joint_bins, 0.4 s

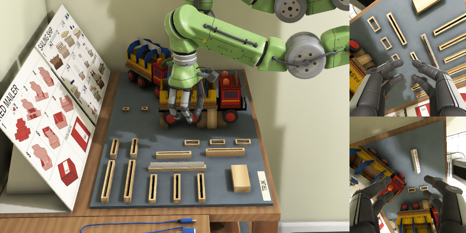R joints 12 -21 83 61 76 -165 -105, 475 -280 199, 9 0 -100, -97 21 -8, 70, tips 19 -43 147, 18 43 147, -18 43 146, -18 -42 147. L joints -6 -9 71 50 121 147 7, 511 148 130, -1 -1 -100, 50 86 -1, 18, tips 19 17 146, 18 -17 146, -18 -16 146, -18 17 146. Torso joints 752. Base. Camera 513 1531 833, 2 -89 -46, -100 -1 -3

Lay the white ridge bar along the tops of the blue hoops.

128 128 128 128 128 128 128 141 128 128 128 128 128 128 128 128 128 128 128 128 150 146 89 141 142 109 181 36 128 128 128 128 128 128 128 128 128 128 128 128 128 128 128 128
